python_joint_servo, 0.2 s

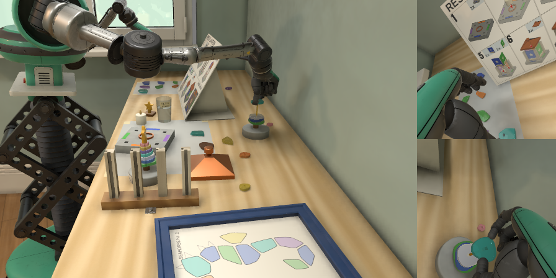R joints 69 47 -57 58 94 -65 -46, 627 -324 910, -1 0 -100, 68 73 -1, 19, tips 17 23 107, 17 69 108, 6 45 64, -10 42 58, -22 41 52. L joints 7 40 10 144 40 -105 27, 377 268 990, -5 0 -100, -100 0 5, 96, tips 15 12 123, 21 -106 124, 4 -106 125, -13 -107 122, -28 -104 102. Torso joints 272. Base. Camera 80 -1322 1268, 32 86 -40, 94 -35 0
right.servo_j([1.201, 0.817, -0.989, 1.018, 1.636, -1.134, -0.809])
right.gripper.move(0.019)
right.move_thumb(0.017, 0.023, 0.107)
right.move_index(0.017, 0.069, 0.108)
right.move_middle(0.006, 0.045, 0.064)
right.move_ring(-0.010, 0.042, 0.058)
right.move_little(-0.022, 0.041, 0.052)
left.servo_j([0.119, 0.699, 0.169, 2.505, 0.700, -1.827, 0.471])
left.gripper.move(0.096)
left.move_thumb(0.015, 0.012, 0.123)
left.move_index(0.021, -0.106, 0.124)
left.move_middle(0.004, -0.106, 0.125)
left.move_ring(-0.013, -0.107, 0.122)
left.move_little(-0.028, -0.104, 0.102)
torso.move(0.272)
base.move(0.000, 0.000, 0.000)

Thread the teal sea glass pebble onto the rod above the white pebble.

right.servo_j([1.193, 0.812, -0.988, 1.010, 1.636, -1.126, -0.817])
right.gripper.move(0.004)
right.move_thumb(0.017, 0.025, 0.105)
right.move_index(0.018, 0.065, 0.106)
right.move_ring(-0.011, 0.042, 0.058)
right.move_little(-0.021, 0.040, 0.053)
